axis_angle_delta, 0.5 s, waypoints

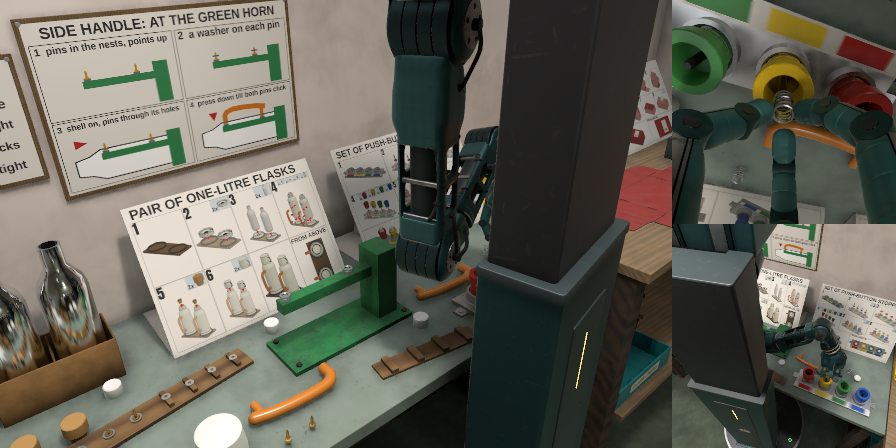R 87 -305 850, 0 0 -100, 38 92 0, 17, tips 0 -18 152, 15 9 152, -13 7 151. Base. Camera -327 627 1391, 63 -64 -44, -73 -68 -5

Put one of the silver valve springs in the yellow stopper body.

position: 0.0 0.0 -2.2; gripper: 1.5; thumb: 0.0 0.0 0.0; index: -0.2 -0.1 -0.1; middle: 0.0 0.0 0.0
base: 0.0 0.0 0.0
